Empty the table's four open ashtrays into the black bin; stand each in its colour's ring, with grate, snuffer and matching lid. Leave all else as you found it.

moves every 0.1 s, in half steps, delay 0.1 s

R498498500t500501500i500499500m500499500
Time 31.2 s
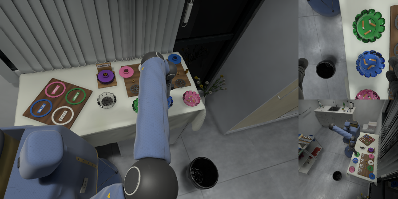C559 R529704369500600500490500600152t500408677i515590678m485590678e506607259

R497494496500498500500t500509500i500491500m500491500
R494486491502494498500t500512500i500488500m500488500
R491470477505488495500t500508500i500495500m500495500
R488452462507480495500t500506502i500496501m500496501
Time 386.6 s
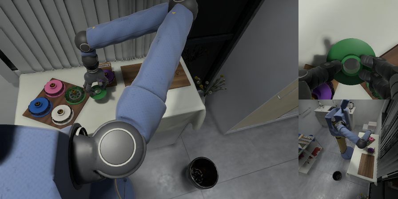C559 R431723400497600498415497448034t500476676i515533678m485532677e530596412

R374480505e382492530
R376480502e389496524
R392482501e405500517
R411486501e423502511
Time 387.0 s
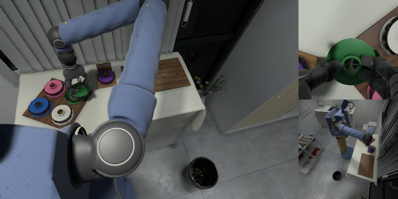C559 R405719401498600498415497448034t500476676i515533678m485532677e506594417

R439490502e454502507
R463492499e474502503
R484496499500500502500e494504501
R493496497e500504500
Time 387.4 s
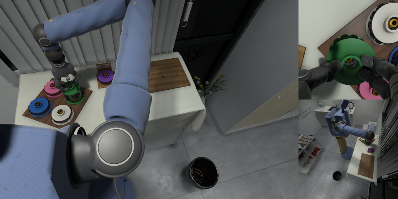C559 R396718402498600498415497448034t500476676i515533678m485532677e497594418

Re502502500
hold
hold
hold
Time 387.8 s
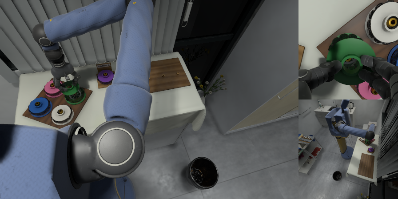C559 R396718402497600498415497448034t500476676i515533678m485532677e497594418

R500500498
hold
hold
R500498498
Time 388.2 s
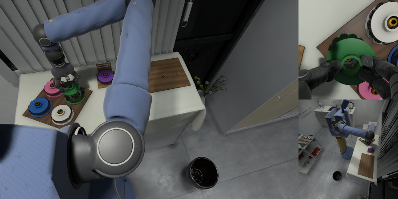C559 R396718402497600498415497448034t500476676i515533678m485532677e497594418

hold
hold
R500506498
R502516500
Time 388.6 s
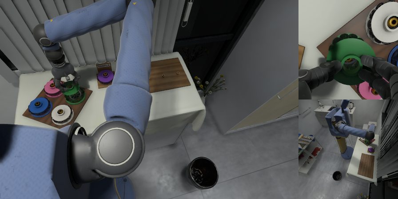C559 R397719402497600498415497448034t500476676i515533678m485532677e498594418

R504534501
R504546501
R502552502
R498546500
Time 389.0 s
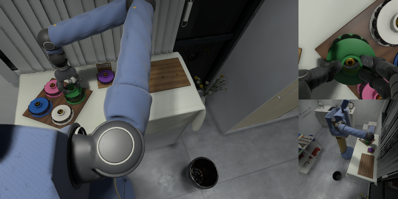C559 R398728403497600498415497448034t500476676i515533678m485532677e498601419

R497534496
R497522496e496516501
R499514496e498506500
R500510498e500510500
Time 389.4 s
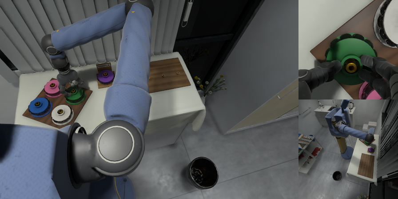C559 R398734403497600498415497448034t500476676i515533678m485532677e496605419

Re506506501
hold
hold
R497500496
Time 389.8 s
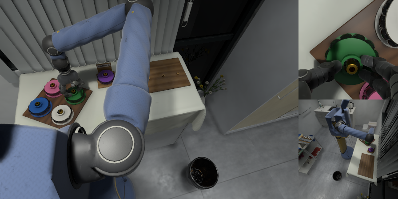C559 R398735403497600498415497448034t500476676i515533678m485532678e496605419

Rt500507498m500494499
Rt500503499i500497499m500498499
R497496496t500499500i500501500m500501500
Rt500498500i500502500m500502500
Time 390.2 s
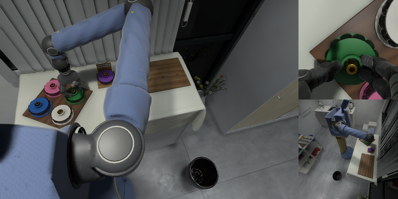C559 R398735403497600498415497448035t500476676i515534678m485533678e496605419

Rt500497500i500503500m500503500
R500498498t500496500i500504500m500504500
Rt500496500
Ri500501500m500501500
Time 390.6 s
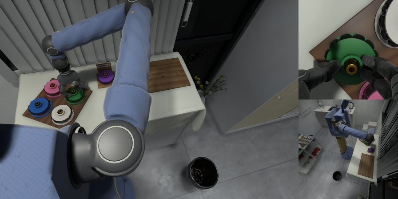C559 R398735403497600498415497448043t500472676i515537678m485536678e497605419

R498494498t500490500i500503500m500503500
R498482498t500481500i500511500m500512500
R497464496t500474500i500520500m500520500
R499438494t500472500i500526500m500526500
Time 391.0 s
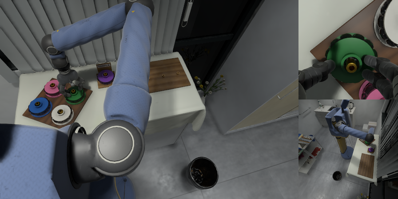C559 R397731403497600498415496448069t500455676i515547678m485546678e497603419

R497416484t500473500i500528500m500528500
R489396465502500500500t500472500i500528499m500526500e502432491
R482394440504500499500t500472500i500522500m500525500e482428489
R473400418506500499500t500479501i500513501m500515501e467430490
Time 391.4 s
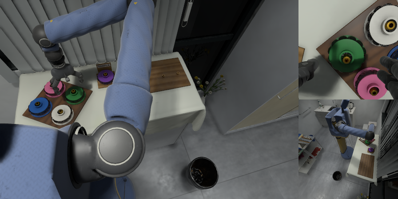C559 R396712397496600500415497448137t500420677i515580678m485579678e497589417

R470410402506500501500t500492501i500509500m500510500e457436488
R470418398506500501500t500496500i500506500m500505500e448438486
R471424404506500501500t500498499i500504499e443428481
R475434417504500499500t500497499e443406471
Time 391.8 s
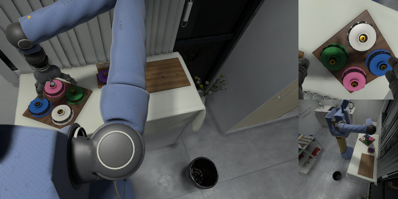C559 R390694377495600506414499448152t500409677i515590678m485590678e485574414

R480446433502500500500e455418470
R487464454502500500500e474456483
R493480473e491484494
R496490489
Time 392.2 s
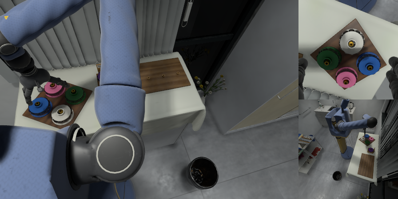C559 R387686367496600508414500448152t500407677i515590678m485591678e477562410

hold
hold
hold
hold
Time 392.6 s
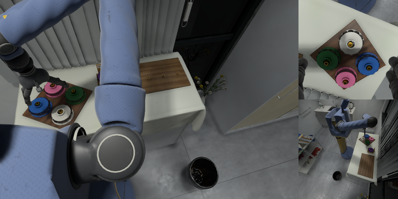C559 R387686367496600508414500448152t500407677i515590678m485591678e477561409

hold
R497498496
hold
hold
